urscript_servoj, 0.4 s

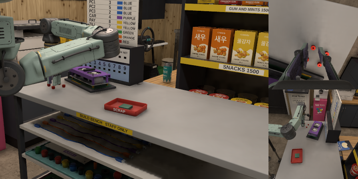R joints 16 102 -81 112 104 -94 -102, 564 295 40, 0 0 -100, -32 95 0, 29. Torso joints 618. Base. Camera -123 -876 400, 69 66 -29, 70 -72 4
servoj([0.2856, 1.7763, -1.4179, 1.9510, 1.8194, -1.6327, -1.7805])
rq_move(193)
set_torso([0.618])
set_base([0.000, 0.000, 0.0000])

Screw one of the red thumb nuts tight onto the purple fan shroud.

servoj([0.2857, 1.7464, -1.4476, 1.9665, 1.7821, -1.6137, -1.7820])
rq_move(237)
